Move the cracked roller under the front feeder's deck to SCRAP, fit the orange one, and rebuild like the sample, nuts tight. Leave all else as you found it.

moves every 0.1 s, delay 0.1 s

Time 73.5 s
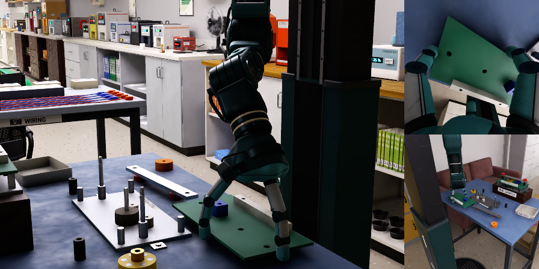C513 R518592458500600500454500589136t500424654i566538652m434538653e521522537

Rt500499500i501501500m499501500
Rt500498500i501501500m499501500
Rt500498500i501501500m499501500
Rt500494499i505503500m495503500
Rt500489495i510506496m489506496
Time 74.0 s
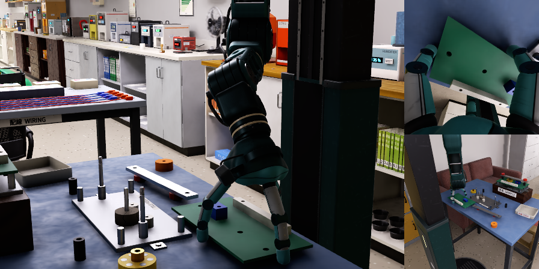C513 R517592458500600500455500589146t500419654i570541652m430541652e521522537

Rm491505496
Rt500494496i505503497m495503497
hold
hold
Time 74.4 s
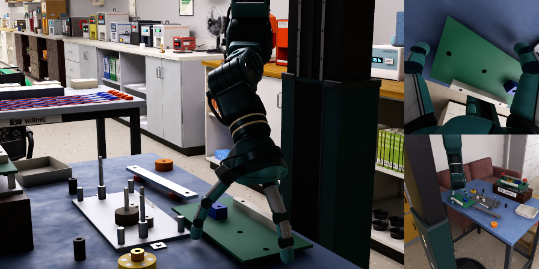C513 R517592458500600500455500589148t500410649i578545649m421545649e521522537

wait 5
R500499500
hold
hold
hold
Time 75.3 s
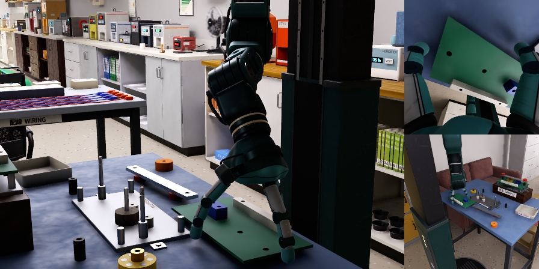C513 R517592458500600500455500589148t500409649i578545649m421546649e521522537

R500493500
R500484500
R498477501500501500500
R494473503501503500500t500505503i499499501m502499502
R486471506501506500500t500511504i494497504m507496504
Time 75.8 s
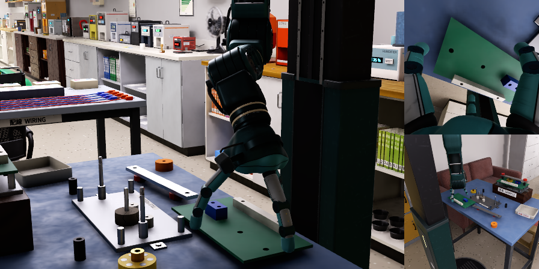C513 R517585458500600499455500589148t500409649i578545649m421546649e521522539

R477472509500508500500t500513503i491495504m511494504
R471475512500509500500i490494503m511493502
R467478513500509500500t500503500i491495501m509495501
R466481513500508500500i490494500m510495500
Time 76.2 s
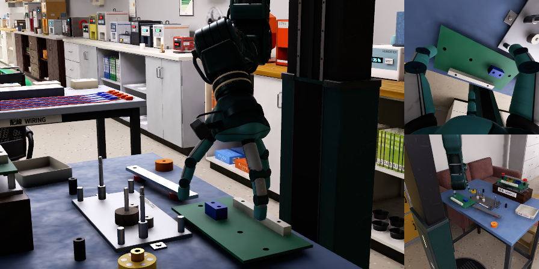C513 R507574462500600500466500594139t500423652i569540653m433539653e520523542

R465483514501508500500t500501500i490494500m510494500
R464486515501509500500t500507500i490494500m510494500
R463488515500509500500t500510500i490494500m510494500
R463491515500509500500t500510500i490494500m510494500
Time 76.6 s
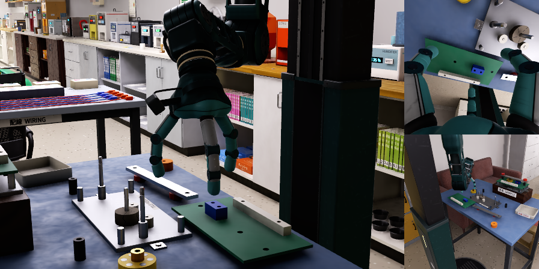C513 R494568467501600500476500597122t500425653i558534653m443533653e518523543

R462493515501509501500t500509500i490494500m510494500
R462497515501509501500t500508500i490494500m510494500
R462501515500508501500t500509500i490494500m510494500
R464509515500508500500t500509500i490494500m510494500
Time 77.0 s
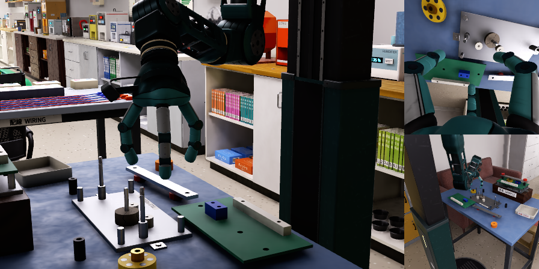C513 R479565473500600500489500599095t500437653i546527653m455526653e515522542

R469516513500508500500t500510500i490494500m510494500
R476523509501508501500t500509500i490494500m505497500
R485528506501507501500t500511500i496497500m505497500
R493528503500505501500t500512500i496498500m504498500
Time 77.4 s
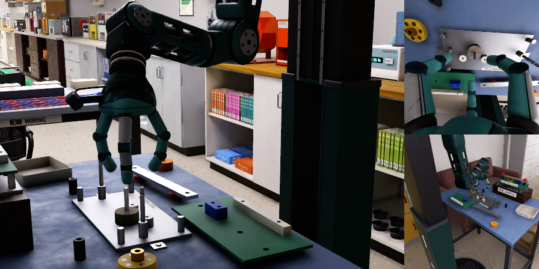C513 R466571478501600500500500600070t500449653i534520653m466520653e512522542

R498524501t500512500
R500517500t500502500i494497499m505497499
R501511500500500500500t500508498i487492496m513492496
R501505500t500502500i499499500m501499500
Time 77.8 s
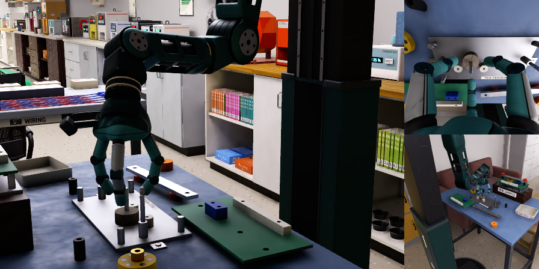C513 R464581479500600500504500600055t500462653i530517652m470517653e512522543

R500502500t500503500i504502501m496502501
hold
hold
R500508500
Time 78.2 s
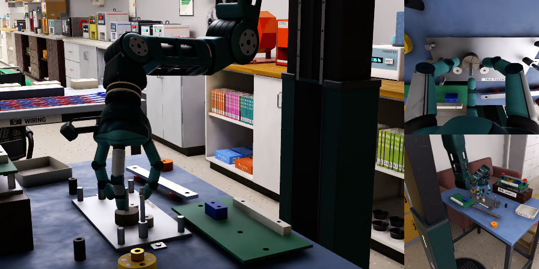C513 R464583479500600500504500600052t500464652i529517652m470517652e512522543

R500517500t500502500i498499500m503499500
R501519500t500508500i492496500m508496500
R500515500t500511500i490494500m510494500
R500509500t500506500i497498500m503498500
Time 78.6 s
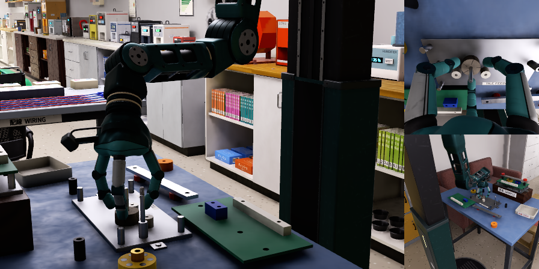C513 R464588479500600500504500600044t500469652i526515653m474515653e512522542

Rt500504499i495497498m506497498
Rt500506497i492495496m510494495
Rt500509496i487493494m514492494
hold
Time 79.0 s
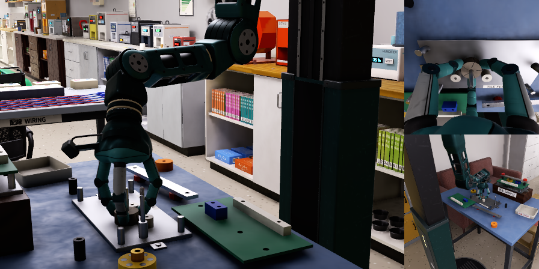C513 R464590479500600500504500600035t500473652i522513652m478513652e512522542

Rt500507498i491495497m510494496
R500498500t500506498i493496497m508495497
R500489500
R500479500
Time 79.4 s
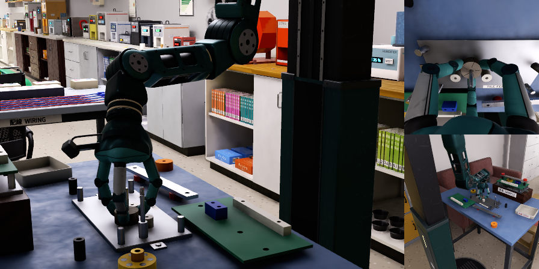C513 R464589479500600500504500600035t500473652i522512652m478513652e512522542

R500473500
R500470500
R500468500
R499467501t500507498i491495497m510494496
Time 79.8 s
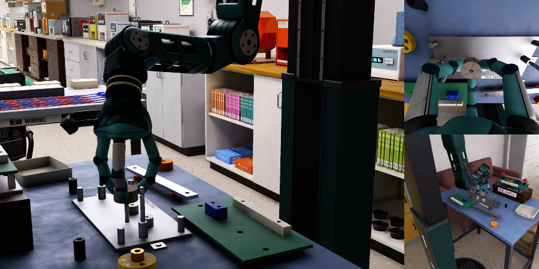C513 R464577479500600500504500600035t500473652i522512651m478513652e513522543

R495468506500502500500t500506498i493496497m508495497
R489471513500503500500m508495497
R479479526500505500500m508495497
R470486537500506500500m508495497
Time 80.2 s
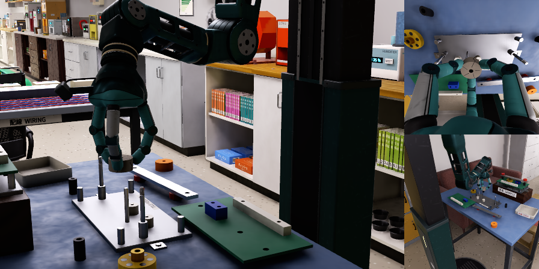C513 R460565484500600499508501600035t500473652i522512652m478513652e511522543

R465495544501507500500
R464500545501507500500
R464504546501507500500
R465506545500506500500t500507497i492495497m510494496
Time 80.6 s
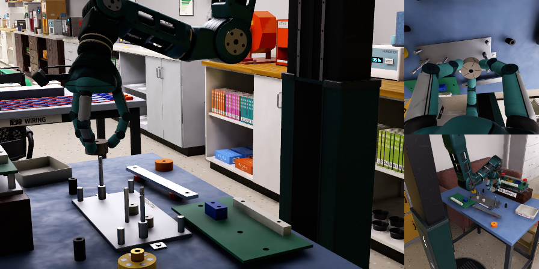C513 R447564500500600499517501599035t500473652i522512651m478513652e509522546

R465508545500506500500t500508497i490494496m511493495
R465509544501507500500t500507497i492495497m510494496
R464510544501507500500t500506498i493496497m508494497
R464510545501507500500i492495497m509494497
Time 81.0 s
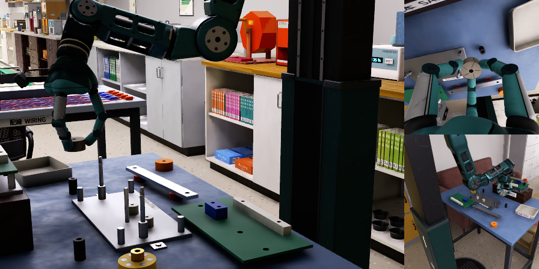C513 R431568521500600500527500596035t500474652i522512652m478513652e500520549

R465511544500507501500t500508497i491494496m510493495
R465512544500507501500t500509497i490493496m512492495
R466513544501506500500i489493495m512492494
R466514543501506500500i489493495m512492494
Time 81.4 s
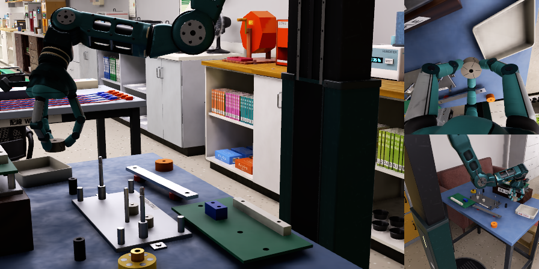C513 R418572537500600499535501593034t500474652i521512652m478513652e492517553

R468514539500506501500
R472514534500506501500m512492495
R482513524
R492511512501502500500
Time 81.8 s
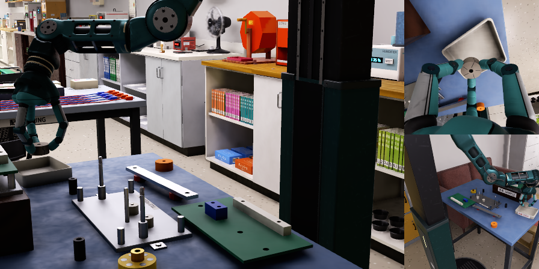C513 R405579553500600499543501590034t500474652i521512651m478513652e477509560

hold
R500501500t500506498i494495498m507494497
Ri494495498m507494497
Ri494495498m507494497
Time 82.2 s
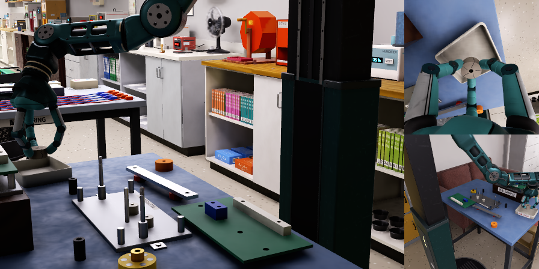C513 R405580554500600500544500590035t500473652i522513652m478513652e476509561

R499502500i493495497m507494497
R498508498i493495497m507494497
R498515496i493495497m507494497
R499520497i493495497m507494497
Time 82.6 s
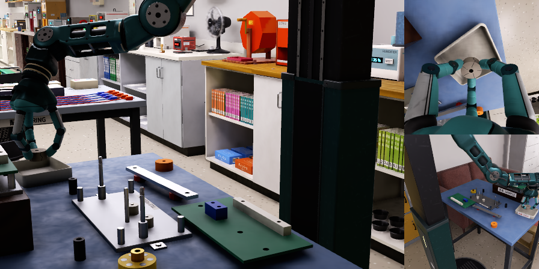C513 R404583553500600500544500590035t500473652i522513652m478513652e475508560

R500520498500500501500i493495497m507494497
R500516500i493494496m508493496
R500513500t500505499i495496498m506495498
Rt500502499i498499499m502498499
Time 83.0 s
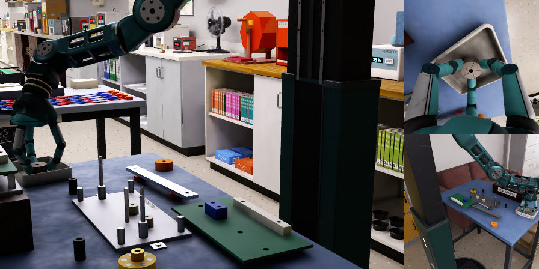C513 R404590553500600500544500590035t500473652i522512652m478513652e473506561

Rt500499500i501500500m499500500
Ri501501500m499501500
Rt500498500i502501500m498501500
Rt500498500i502501500m498501500
Rt500497500i503502500m497502500
Ri503502500m497502500
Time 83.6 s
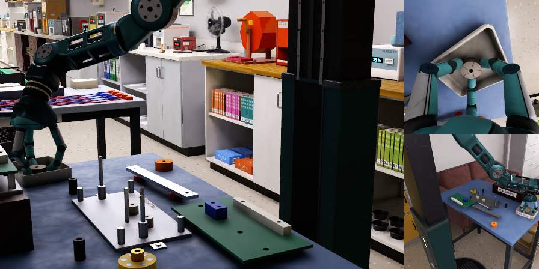C513 R404591553500600500544500590041t500470652i524514652m475514652e471505561

Ri503502500
Rt500499500
hold
hold
R500488500
